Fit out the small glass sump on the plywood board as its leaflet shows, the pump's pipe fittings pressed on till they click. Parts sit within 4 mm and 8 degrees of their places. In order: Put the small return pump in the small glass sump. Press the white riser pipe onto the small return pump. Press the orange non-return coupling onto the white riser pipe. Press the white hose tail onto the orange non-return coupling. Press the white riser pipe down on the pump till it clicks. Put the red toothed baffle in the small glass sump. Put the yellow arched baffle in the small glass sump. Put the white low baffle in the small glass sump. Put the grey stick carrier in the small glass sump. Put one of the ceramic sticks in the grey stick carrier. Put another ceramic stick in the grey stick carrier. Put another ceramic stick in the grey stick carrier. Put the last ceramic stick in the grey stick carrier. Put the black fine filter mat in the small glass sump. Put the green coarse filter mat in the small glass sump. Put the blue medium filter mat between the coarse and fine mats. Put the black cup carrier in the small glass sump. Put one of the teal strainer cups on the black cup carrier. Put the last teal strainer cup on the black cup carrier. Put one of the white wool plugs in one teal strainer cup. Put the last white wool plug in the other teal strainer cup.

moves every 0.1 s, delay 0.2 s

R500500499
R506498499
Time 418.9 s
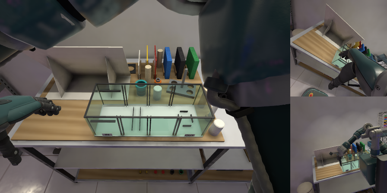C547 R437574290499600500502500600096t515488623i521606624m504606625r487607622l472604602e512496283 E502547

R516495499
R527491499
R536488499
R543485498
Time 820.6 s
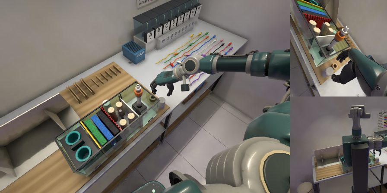C554 R522646358499600501404499527053t515513625i524580626m507580625r490540566l479539560e600556309 E472554

R499507498
R499502498
hold
hold
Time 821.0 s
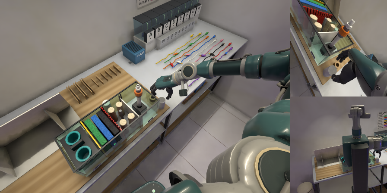C554 R522651358499600501404499528053t515513625i524580626m507580625r490540566l479539560e599557310 E472554

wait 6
R499499498
R498499498
hold
hold
hold
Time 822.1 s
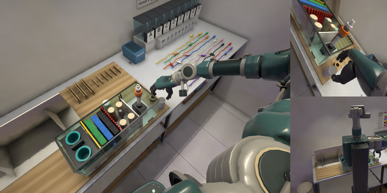C554 R522651358499600501404499528053t515513625i524580626m507580625r490540566l479539560e599557310 E472554

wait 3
R503505497500501499500
R506511497
R505514497
R501513498500500500500
R499511498
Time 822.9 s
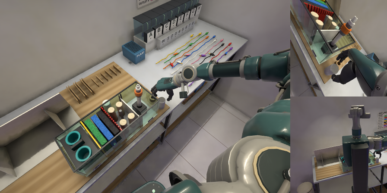C554 R524654357500600501404500528053t515513625i524580626m507580625r490540566l479539560e598558310 E472554

R499507498
R499503498
hold
hold
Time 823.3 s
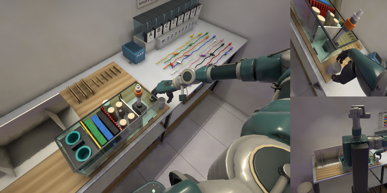C554 R524658357500600501404500528053t515513625i524580626m507580625r490540566l479539560e597559312 E472554

Rt500503500i500497500m500497500
Rt500505500i500495500m500495500
Rt500505500i500495500m500495500
Rt500505500i500495500m500495500
Rt500504500i500494500m500495500
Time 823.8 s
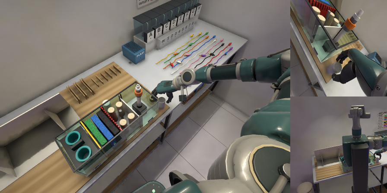C554 R524658357500600501404500528044t515517625i524576626m507576625r490540566l479539560e597559312 E472554

Rt500504500i500494500m500495500
Rt500504500i500494500m500495500
Rt500501500i500499500m500499500
Rt500506499i499498499m500498499r500500499l500500499
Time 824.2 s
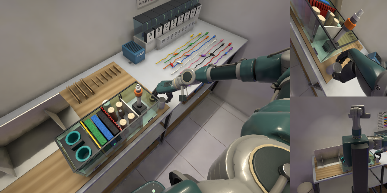C554 R524658357500600501404500528036t515520625i524570626m507571626r490540566l479539560e597559312 E472554

Rt500511498i499496499m500497499r500500497l501500497
Rt501512497i499494498m500495498
Rr500500497l501501497
Rt501511498i499493499m499493498r500500497l501500497
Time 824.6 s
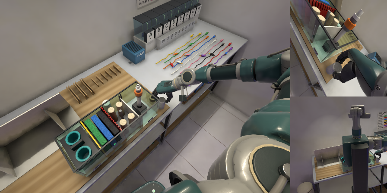C554 R524658357500600501404500528033t515523624i524570625m507571625r490540564l479539558e597559312 E472554

Rr500500497l500500498
Rr500500497l500500498
R499498499
R499492499i500495499r500501497l500501498
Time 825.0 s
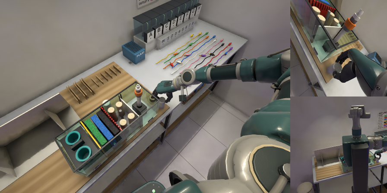C554 R524658357500600501404500528030t515524624i523568625m506568625r490540560l479539555e597559312 E472554

R499484499
R499474498500499500500
R499465498500498500500t500511498i500494499m500495499r499501498l500501498
R499455497500497500500
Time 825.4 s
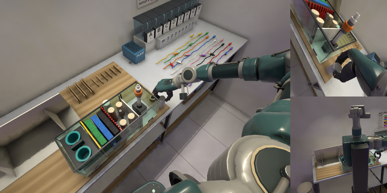C554 R524652357500600501404500528028t516525624i524567625m506568625r491541558l479540553e599558309 E472554

R498448496500496500500
R494446491500495500500r500502499l500501500
R490448484500494500500
R484453476499494499500
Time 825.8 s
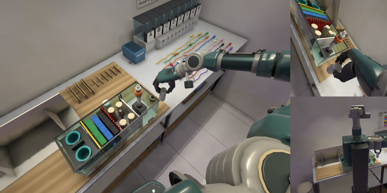C554 R523632356500600501403499523027t515525624i524566625m506568625r490542556l478541551e605555303 E472554

R478460469499494499500
R472469463500494500500
R468477460500494500500
R465484459500494500500
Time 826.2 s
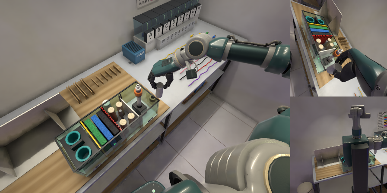C554 R515615344500600501401500514026t515526624i524566625m506567625r490543556l478542551e607554300 E472554

R462491459499493500500
R459496461499493500500e480492524
R457499463500493500500e473490530
R455501465500494500500e466490534
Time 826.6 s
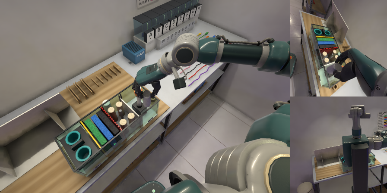C554 R499611328500600500400500505026t515526624i524566625m506567625r490543556l478542551e601552308 E472554

R454503467500494500500t501511497i499494498m500494498e461493535
R452503470500493501500e453493535
R451503473500493500500e448493534
R449503476500494500500e444495531
